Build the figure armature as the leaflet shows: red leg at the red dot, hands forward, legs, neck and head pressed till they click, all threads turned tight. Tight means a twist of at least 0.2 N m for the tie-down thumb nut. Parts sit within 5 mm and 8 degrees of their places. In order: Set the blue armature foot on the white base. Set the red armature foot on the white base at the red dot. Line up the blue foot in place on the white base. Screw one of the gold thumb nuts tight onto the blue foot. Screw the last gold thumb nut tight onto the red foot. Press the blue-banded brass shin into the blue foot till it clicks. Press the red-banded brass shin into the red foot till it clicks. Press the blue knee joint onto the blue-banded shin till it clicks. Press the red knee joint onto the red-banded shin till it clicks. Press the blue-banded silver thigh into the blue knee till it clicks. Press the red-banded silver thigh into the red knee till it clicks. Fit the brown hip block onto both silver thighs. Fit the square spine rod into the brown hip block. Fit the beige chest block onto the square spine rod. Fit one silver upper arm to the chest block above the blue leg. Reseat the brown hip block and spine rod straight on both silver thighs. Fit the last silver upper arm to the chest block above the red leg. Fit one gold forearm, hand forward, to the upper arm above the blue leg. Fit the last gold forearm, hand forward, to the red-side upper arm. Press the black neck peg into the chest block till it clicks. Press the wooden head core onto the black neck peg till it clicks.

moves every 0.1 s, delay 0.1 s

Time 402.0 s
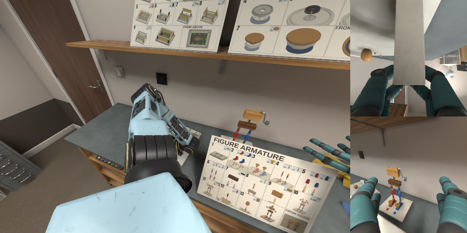C539 R627583312490508599599501510112t519434631i519566631m481566631r481434631e581582201 L476645366424545547447500415000t519507632i519491632m481493630r481504631e469563352 E572538

L500474499
L502461501500502499500
L511454510501509500500e517445495
L521454521501517501500
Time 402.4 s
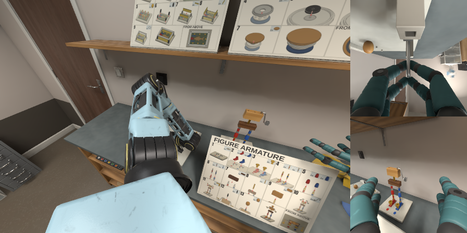C539 R627583312490508599599501510112t519434631i519566631m481566631r481434631e581582200 L477636366426546549445500416000t519503630i519496631m481493630r481504631e472553353 E572538

L531459530502525502500t499491496
L538464535502530502500t499492496i500512494m500511495r500489494
L543468536502532502500t499493496i500512494m500510495r500490495
L546470535502533501500t500492496i500514493m500511495r500489494
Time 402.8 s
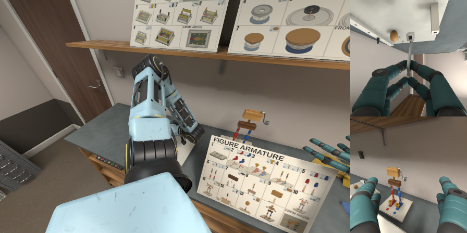C538 R627583312490508599599501510112t519434631i519566631m481566631r481434631e580582201 L488622378442544569424500435000t519505631i519494631m481493630r481505631e477537350 E572538

L549470532503534501500t500491495i500515492m500512494r500487493
L551470529503535501500t500490496i500516492m500513494r500486493e509469484
L553471525502536500500e507469482
L555471523502537500500e504471482
